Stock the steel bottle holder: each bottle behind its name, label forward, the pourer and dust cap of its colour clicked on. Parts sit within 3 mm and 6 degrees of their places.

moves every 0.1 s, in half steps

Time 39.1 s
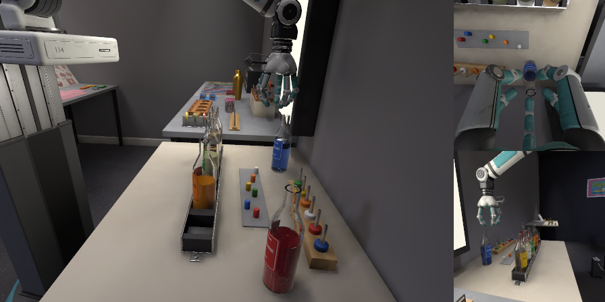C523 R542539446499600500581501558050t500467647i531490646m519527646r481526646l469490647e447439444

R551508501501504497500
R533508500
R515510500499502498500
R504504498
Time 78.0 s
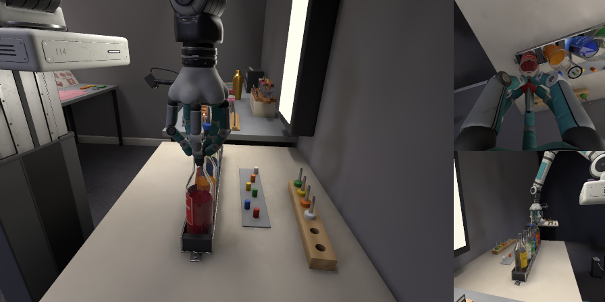C523 R488545358501600500596499528021t500480647i518494646m511514646r490514646l482494646e435399384

R497516499t500515492r512485490l520503489
R497520499
R496524502i480507488m489486490r511484489l519507489
R499498498
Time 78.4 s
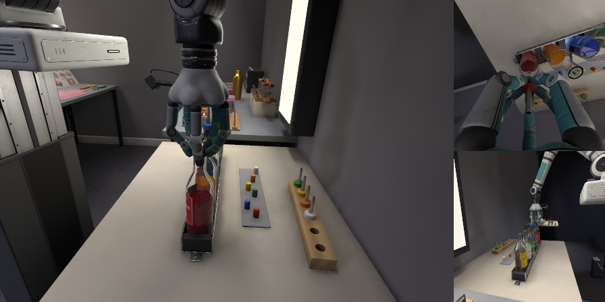C523 R488546358501600500596499528020t500480647i518494646m511514645r490514646l482494646e436399384

R499498498
hold
hold
hold
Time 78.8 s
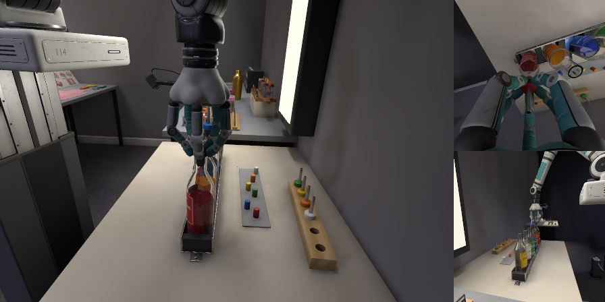C523 R488545358500600500596500528021t500481646i518495646m510514646r490514646l482494646e436399384

hold
R496498500t500510495i487504493m493490493r508489493l513504493
R494496501t500502499i497501499m498497499r502497499l503501499
R496494500t500499500i501500500m500501500r500501500l499500500
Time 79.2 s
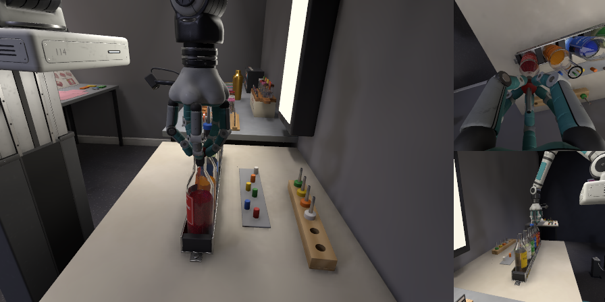C523 R488545358500600500596500528022t500480647i519495647m511515646r490515647l482494646e435399384

R498490501
R498484501t500499499i500500499m500500499r500500499l500500499
R498474501i500500499m500500499r500500499l500500499
R502450499t500496500i503499500m502503500r498502500l497499500
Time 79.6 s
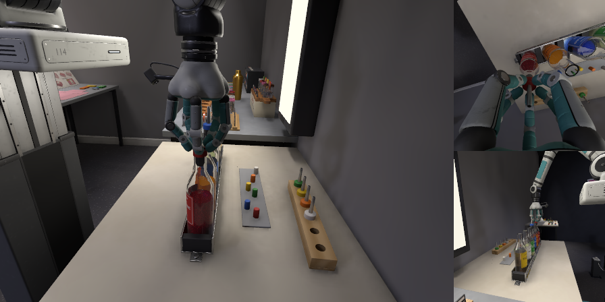C523 R488542358501600500596499528024t500479646i519495646m511516646r489516646l481494646e433397385

R510428502t500493500i507497500m505506500r494507500l493497500
R536426506t500490500i510496500m507509500r493509500l490496500
R560444510t500493500m506508500r494508500
R580484512m504505501l494498501
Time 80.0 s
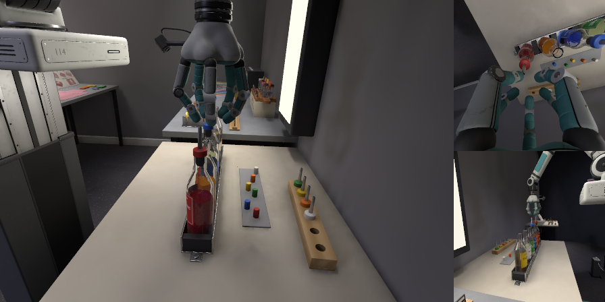C523 R496528360501600500596499528043t500469646i528491646m517523646r483523646l472491646e429394389

R588522515
R586546515
R582552515
R579554514
